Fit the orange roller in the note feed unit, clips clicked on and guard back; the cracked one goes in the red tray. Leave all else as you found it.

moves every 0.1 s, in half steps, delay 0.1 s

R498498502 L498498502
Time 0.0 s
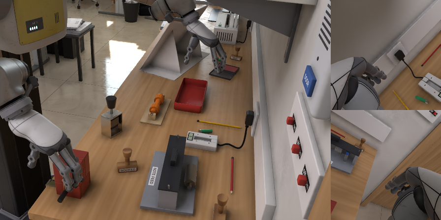C531 R444628396500600500590500457104t509490633i525612635m507613635r489613631e347626417 L535613519500600500410500544104t509510633i525388635m506387635r489387631e506585617

B500495500
B499484500
B498469500
B497455500
B496446499
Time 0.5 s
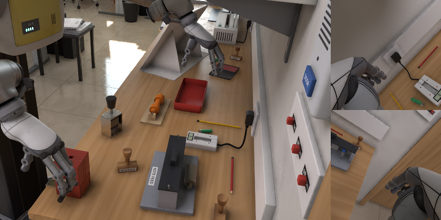C531 R440628390500600500590500456104t509490633i525612635m507613635r489613631e344626411 L532614513500600500410500543104t509510633i525388635m506387635r489387631e503585612

B496443499
B496447499
B497454500
B498467500
B499482500
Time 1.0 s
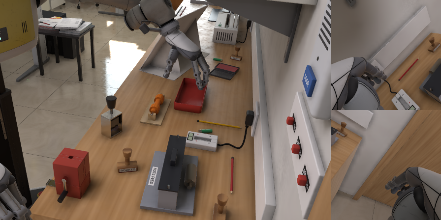C531 R425629365500600501590500456104t509490633i525612635m507613635r489613631e331626388 L517613487500600501410500544104t509510633i525388635m506387635r489387631e490585588

hold
hold
hold
hold
hold
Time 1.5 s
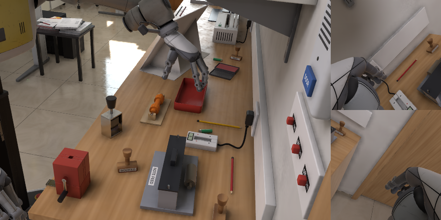C531 R425628364500600500590500456104t509490633i525612635m507613635r489613631e328626384 L516613487500600500410500544104t509510633i525388635m506387635r489387631e488585584

hold
hold
hold
hold
R498492502e504494498 L498492502e500494498
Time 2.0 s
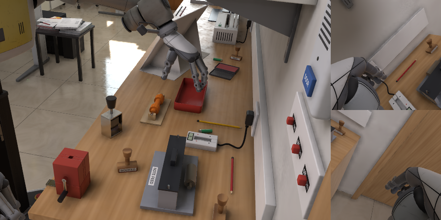C531 R424628364500600500590500456104t509490633i525612635m507613635r489613631e328626384 L516613486500600500410500544104t509510633i525388635m506387635r489387631e488585584

R498478502e504478498 L498478502e500480498
R498460502e504462498 L498460502e500464498
R498448502e506452496 L498448502e500454496
R498444502e508452495 L498444504e502452496
R500450504e506456496 L498450504e502456496
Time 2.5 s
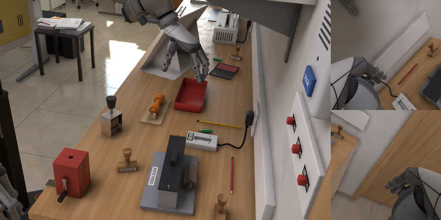C531 R424618363500600500590500456104t509490633i525612635m507613635r489613631e329616383 L516603486500600500410500544104t509510633i525388635m506387635r489387631e488576584

R500460504e504460500 L500462502e500462498
R500476502e500470506 L500478502e498472498
hold
hold
hold
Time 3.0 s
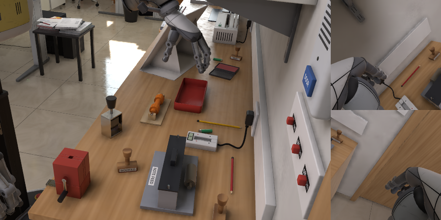C531 R424613364500600500590500456104t509490633i525612635m507613635r489613631e328610384 L516598486500600500410500544104t509510633i525388635m506387635r489387631e488570584

R498496502
hold
Li499500500m500502500
Li497500500m499521498r499511501
L498498502i494500500m499547484r499545493
Li493500500m500558458r500563468
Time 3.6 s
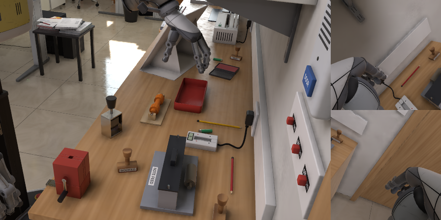C531 R424613363500600500590500456104t509490633i525612635m507613635r489613631e328610384 L516598486500600500410500544103t509510633i524387635m506394635r488389632e488570584

Lm501541454r501553444
Lm501517468r502524450
Lm501504487
Lm500501493r500500492
Lt500498501i499501500m500500495
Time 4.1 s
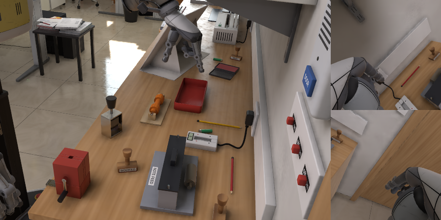C531 R424613363500600500590500456104t509490633i525612635m507613635r489613631e328610384 L516598486500600500410500544073t509510633i517389635m507453585r489457573e488570584

L496502496t501494501i499504501
L493510485500496500500t501491501i499507501
L486522467500492500500t502490500i500507499
L480534446500488500500t501493500i500505499
L475542430500486500500i500503498
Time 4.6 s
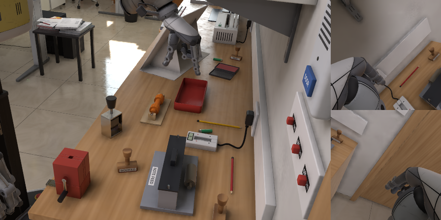C531 R424613364500600500590500456104t509490633i525612635m507613635r489613631e328610384 L515601481500600500408500540056t510499636i516401637m506453580r489457572e488574576

L472546422500486498500t500498498i500504499
L472550420500484498500t501494500i500508500
L472550422500484498500t501491500i500510500e489532409
L472550424498484500500t502490500i500511500e485526409
L472548424498484500500t502489500i500510500e481526410
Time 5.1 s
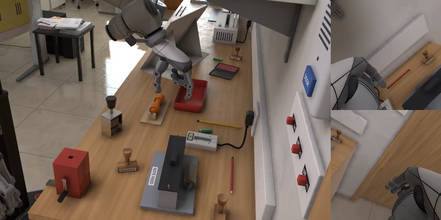C531 R424613363500600500590500456104t509490633i525612635m507613635r489613631e328610384 L508614460500600501404500527043t512491634i516411635m506453580r489457572e486583553

L471548426498486500500t502490500i500511500e475526412
L473544428500486498500t501491500i500511500e472522414
L478536440498488498500t501492500i500505500e475514430
L485524461498492498500t501493500i500504500e481510452
L493512481t500498500i501507499r500500499
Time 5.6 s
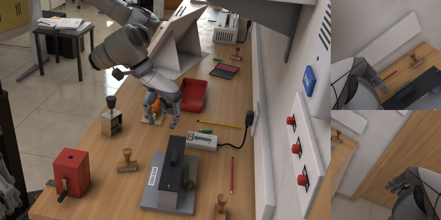C531 R424613363500600500590500456104t509490633i525612635m507613635r489613631e328611384 L502626442500600500401500515022t514477634i516424636m506453580r489457572e480588534

L496504496498498500500t501484496i503522494m500500497r500500497
Lt500499500i499500500m500499500r501500500
L498498504500500500500t500497499i500499500m500500501
Lt499506502i498488503r500500501
L506506500
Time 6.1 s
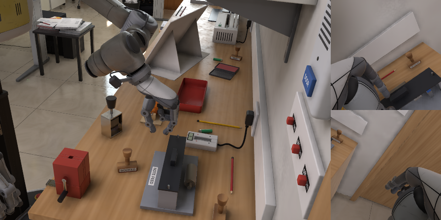C531 R424613363500600500590500456104t509490633i525612635m507613635r489613631e328611384 L501627440500600500401500514011t515470633i517432634m507453580r490457571e480588533

L516518499
L530536496
L543552491
L543560491
L533558494
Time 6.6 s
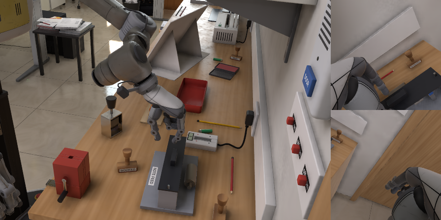C531 R424613363500600500590500456104t509490633i525612635m507613635r489613631e328611384 L507634438500600501401500514017t515473634i516427636m507453581r489457571e478590531

L518548499e490512493
L506534502e492508495
L500520504e494506498
hold
hold
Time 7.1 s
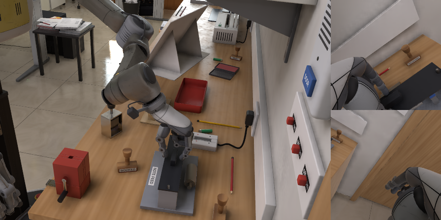C531 R424613363500600500590500456104t509490633i525612635m507613635r489613631e328610384 L512646437500600500401500514017t515473634i516427636m507453581r489457571e476593530

L500498504t500498500i500501500
Lt501495500i500504500
Lt501492500i500508500
Lt502490500i501510500
Lt501496500i501506500
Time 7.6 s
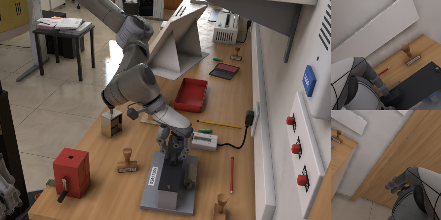C531 R424613363500600500590500456104t509490633i525612635m507613635r489613631e328610384 L512646437500600500401500514005t516465634i517434636m507453580r489457571e476593530

Lt501496500i501505500
Lt500498499i500504499
Lt501493498i501509497m500500498r500499498
Lt501488496i502513495m500500496r500500497
Lt501487496r500500497
Lt501487496i502513496m500500497r500500497
Lt501487496m500500497r500500497
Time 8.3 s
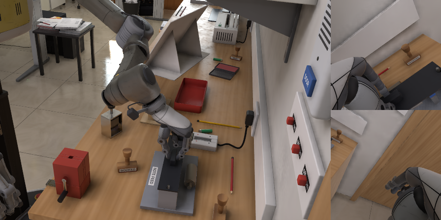C531 R424613363500600500590500456104t509490633i525612635m507613635r489613631e328610384 L512646437500600500401500514001t516463634i518438635m507453577r489457568e476593530

Lt501487496m500500497r500500497
Lt501487496m500500497r500499497
Lt501487496m500500497r500499497
Lt501487496m500500497r500499497
L498496504t501487496m500500497r500499497
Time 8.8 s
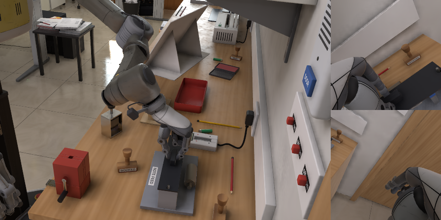C531 R424613363500600500590500456104t509490633i525612635m507613635r489613631e328610384 L512646437500600500401500514001t516463634i517438636m507453573r489456564e476593530

Lt501487496m500500497
L498496504t501488496i502513495m500499497r500499499
Lt501488496r500499499
Lt501488496
L498494504
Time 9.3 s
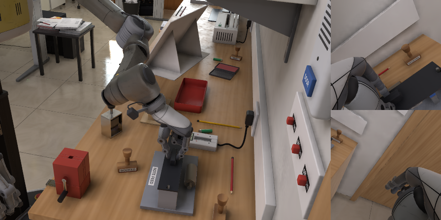C531 R424613363500600500590500456104t509490633i525612635m507613635r489613631e328610384 L512646437500600500401500514002t516462634i517437636m507452568r489454560e476593531

L498482504
L498466504
L498448506
L497442514
L499458536t501487496
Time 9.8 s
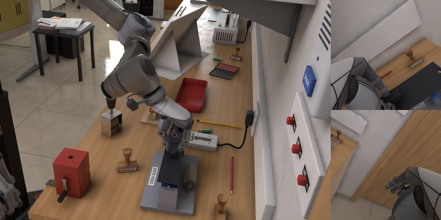C531 R424613363500600500590500456104t509490633i525612635m507613635r489613631e328610384 L512638438500600500401500514002t516463634i517438635m507452568r489454560e478591531

L503482564t501487496e518498555
L505500591t501487496e518506582
L506506607t501487496e515508595
L506508613t501487496e508510603
L506508613t501488496e502506602
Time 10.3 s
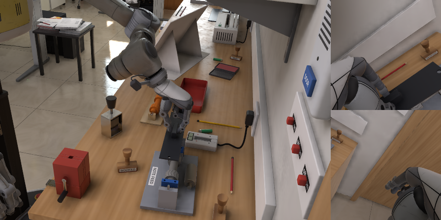C531 R424613364500600500590500456104t509490633i525612635m507613635r489613631e328611384 L513636460501600500401501514002t516463634i517438635m507452568r489454560e482591554

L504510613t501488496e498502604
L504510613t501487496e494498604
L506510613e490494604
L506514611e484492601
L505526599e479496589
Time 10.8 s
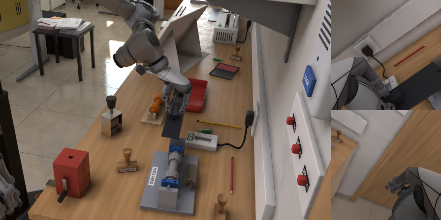C531 R424613363500600500590500456104t509490633i525612635m507613635r489613631e328611384 L514638486501600500401501514002t516463634i517438635m507452568r489454560e481591576

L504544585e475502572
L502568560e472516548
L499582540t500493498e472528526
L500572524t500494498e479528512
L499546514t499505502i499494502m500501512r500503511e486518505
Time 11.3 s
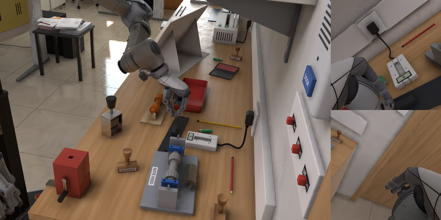C531 R424613364500600500590500456104t509490633i525612635m507613635r489613631e328611384 L515655503500600500401500514000t518457632i518444633m507452568r489454560e473595594

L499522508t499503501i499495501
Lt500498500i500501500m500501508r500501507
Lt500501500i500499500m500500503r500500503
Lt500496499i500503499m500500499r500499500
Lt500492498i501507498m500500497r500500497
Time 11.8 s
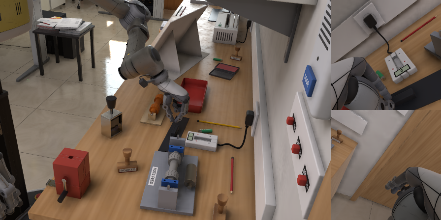C531 R424613364500600500590500456104t509490633i525612635m507613635r489613631e328610384 L515658504500600500401500514000t517458633i518442634m507453579r489456571e472596595

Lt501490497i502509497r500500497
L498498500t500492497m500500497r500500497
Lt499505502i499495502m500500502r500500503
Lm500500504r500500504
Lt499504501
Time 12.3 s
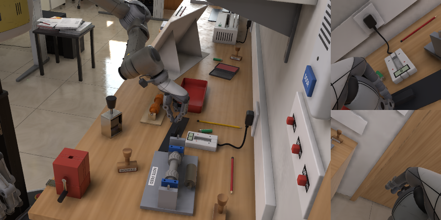C531 R424613364500600500590500456104t509490633i525612635m507613635r489613631e328610384 L515658503500600500401500514000t517459634i518440635m507453578r489456570e472596594

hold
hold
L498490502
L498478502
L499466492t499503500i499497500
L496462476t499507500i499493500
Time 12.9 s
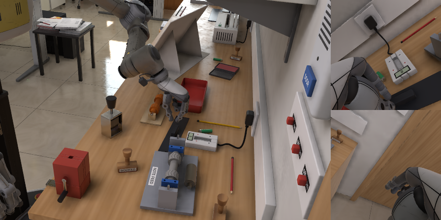C531 R424613363500600500590500456104t509490633i525612635m507613635r489613631e328610384 L515656503500600500401500514000t517460634i517439636m507453580r489456571e472595595

L492462447t498510500i499490500
L488466423t498511500i499489500e524504426
L485468407t498511500i499489500e525504410
L485468401t498511500i500489500e521504401
L485470401t498510500i500489500e518502399
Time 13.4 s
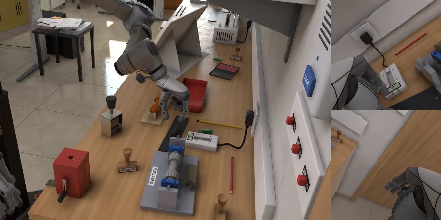C531 R424613363500600500590500456104t509490633i525612635m507613635r489613631e328610384 L513647488500600500401500514018t515473634i516426636m507453580r489456571e477595581

L483472400e512500397
L483478400e506498396
L483486400e500498396
L484494398e494496395
L486496399e488494395
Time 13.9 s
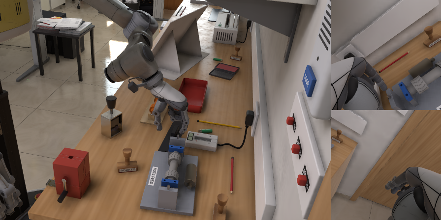C531 R424613363500600500590500456104t509490633i525612635m507613635r489613631e328610384 L509642462500600501401500514033t513483634i516415636m507453580r489456571e480595555

L486496399e482492394
L483498400e478488396
L483500400e474484398
L485500405e469482401
L488498421e470482418
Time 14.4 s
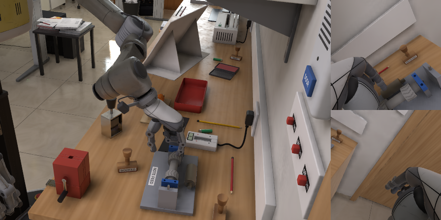C531 R424613363500600500590500456104t509490633i525612635m507613635r489613631e328611384 L505642432499600501401499514033t513483634i516415636m507453580r489456571e473592523

L492496447
L496496474
L498498494
L500498502
hold
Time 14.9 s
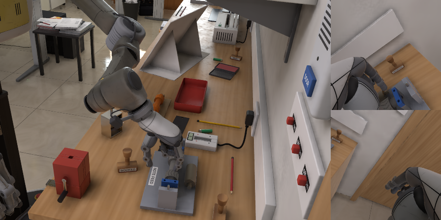C531 R424613363500600500590500456104t509490633i525612635m507613635r489613631e328610384 L504642421500600501401500514033t513483634i516415636m507453580r489456571e470590515

hold
hold
hold
L500498506
hold
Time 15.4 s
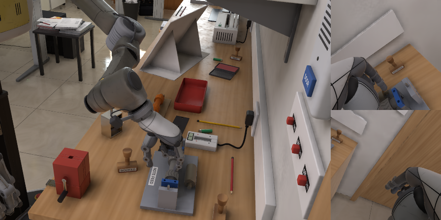C531 R424613363500600500590500456104t509490633i525612635m507613635r489613631e328610384 L504642421500600500401500514033t513483634i516415636m507453580r489456571e470590515

hold
hold
L500500502
L508506497
L519516489
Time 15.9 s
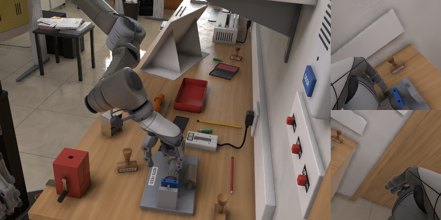C531 R424613363500600500590500456104t509490633i525612635m507613635r489613631e328610384 L505643421500600500401500514033t513483634i516415636m507453580r489456571e470590515

L523530488
L521540490
L512538497
L504528500
L498514504
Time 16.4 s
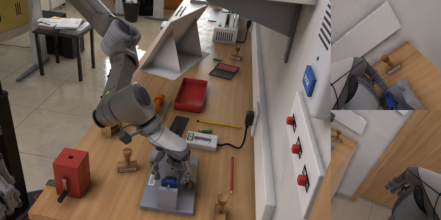C531 R424613363500600500590500456104t509490633i525612635m507613635r489613631e328610384 L509652418500600501401500514033t513483634i516415636m507453580r489456571e466591510

hold
hold
Lt500497500i500503500
Lt501493500i500506500
Lt501490500i500509500
Lt501495500
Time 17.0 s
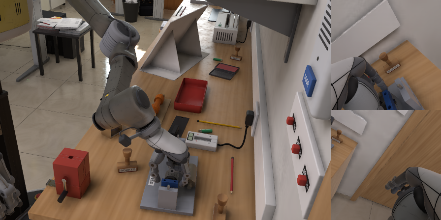C531 R424613363500600500590500456104t509490633i525612635m507613635r489613631e328610384 L509652419500600500401500514027t514479634i516419636m507453580r489456571e466592510

Lt500500499i500503499
Lt501489497i502514497m500500498r500500498
Lt502477494i503525493m500500496r500500497
L498498502t503469491i505532490r500500497
Lt502470491i504531490m500500497r500500497
Lt503469491i504531490m500500497r500500497
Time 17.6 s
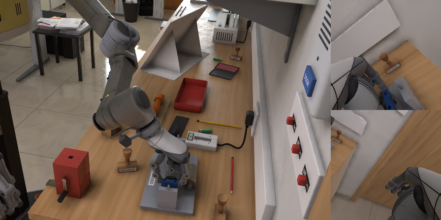C531 R424613363500600500590500456104t509490633i525612635m507613635r489613631e328610384 L509652419500600500401500514022t514476634i518423635m507453576r489456568e466592510

Lt503469491m500500497r500500497
Lt503469491m500500497r500500497
Lt503469490m500500497r500499497
L498496504t503469490m500500497r500499497
L498482502t503469490m500500497r500499497
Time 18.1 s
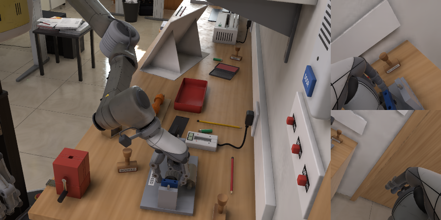C531 R424613363500600500590500456104t509490633i525612635m507613635r489613631e328610384 L509652419500600500401500514022t514476634i517422635m507453571r489455563e466592510

L500468504t503469491m500499497r500499498
L509462513t503469491
L520464524t503469491m500499499r500498499e523482518
L543480545t503469490r500499499e530488534
L563498565t503469490e530496548
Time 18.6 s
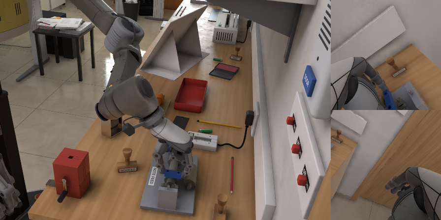C531 R424613363500600500590500456104t509490633i525612635m507613635r489613631e328610384 L514645423500600500401500514023t514476634i518422636m507452568r489453560e471589515

L574514578t503469490e530502556
L578518582t503469490e528502558
L576524582500498500500t504469491e522504554
L576528580t504469491e517504547
L571538573t504469490e509506539
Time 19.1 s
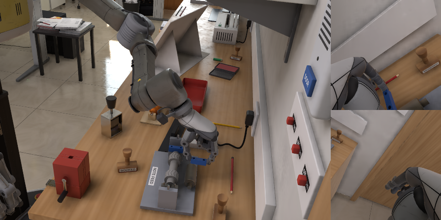C531 R424613363500600500590500456104t509490633i525612635m507613635r489613631e328611384 L532650441500600500401500513023t514476634i518422636m507452568r489453560e477590528

L565544569t504469490
L550538554t504469490
L532526534t504469491
L515512519t504469491
L503502508t504469490
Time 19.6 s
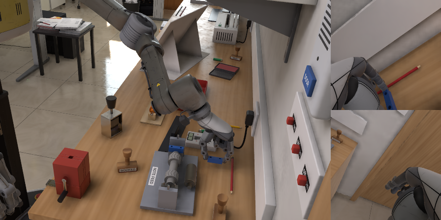C531 R424613363500600500590500456104t509490633i525612635m507613635r489613631e328611384 L545660454500600500401500513023t514476634i518422636m507452568r489453560e478592536

Lt504469490
Lt504469490
Lt504471492i503529491
L498506504t504475493i502526492
L500514504498498498500t504477494i502524493
L500522504498496498500t504479495i502522494
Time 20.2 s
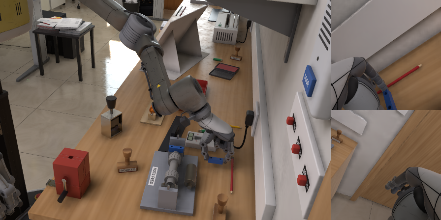C531 R424613363500600500590500456104t509490633i525612635m507613635r489613631e328610384 L545661454501600500401501513023t514476634i516422635m507452568r489453560e478593536

L500526504498496500500t503480495i502521495
L498524504498498500500i502520495
L498516504t502485497i501515497
L498506504t501495499i501505499
Lt500501500i501500500
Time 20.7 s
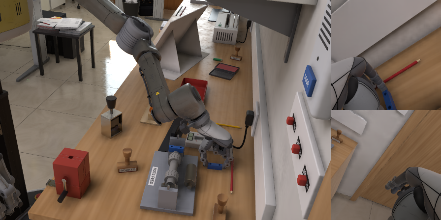C531 R424613363500600500590500456104t509490633i525612635m507613635r489613631e328610384 L545666454501600499401501511024t514477634i516422636m507452568r489453560e476595534

Li501500500
Lt500501500i501500500
Li500499500
Lt500502500i500497500
Lt499507500i500493500m500501503r500501503
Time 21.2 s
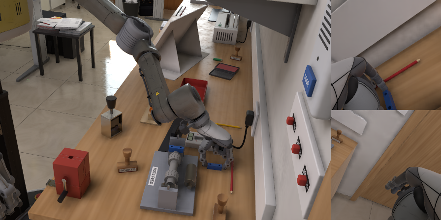C531 R424613363500600500590500456104t509490633i525612635m507613635r489613631e328610384 L545666454501600499401501511027t514479634i517419636m507452568r489453560e476595534

Lt499506500i499495500m500501507r500501506
Lt499503500i499498500m500502508r500501506
Lm500500507r500501506
Lm500500505r500501505
Lr500502504
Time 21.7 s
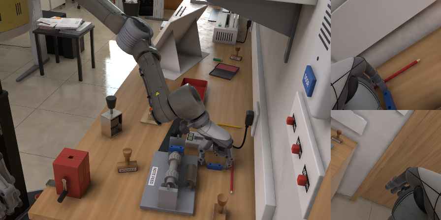C531 R424613363500600500590500456104t509490633i525612635m507613635r489613631e328610384 L545666454501600499401501511034t513484634i516415636m507453577r489455568e476595534

Lm500500502
hold
L498496504
L498484504
L496470504
L484452503e517482517
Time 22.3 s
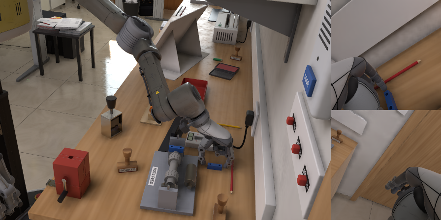C531 R424613363500600500590500456104t509490633i525612635m507613635r489613631e328610384 L545664455501600499401501511034t513484634i516415636m507453580r489457571e477594536

L465440505
L445430510
L427430513502502502500
L413440512502504502500
L405452511e504500530
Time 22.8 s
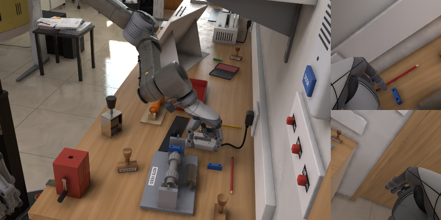C531 R424613363500600500590500456104t509490633i525612635m507613635r489613631e328611384 L530648456502600499401502512034t513484634i516415636m507453580r489457571e481593547

L403468513502502502500e500506524
L405478513e495510518
L425486510502502502500
L451490508502502502500
L475496506
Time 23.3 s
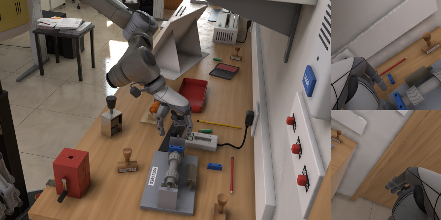C531 R424613363500600500590500456104t509490633i525612635m507613635r489613631e328610384 L511642458502600499401502513034t513484634i516415636m507453580r489457571e480594552

hold
hold
L498498502
hold
hold
L510508497
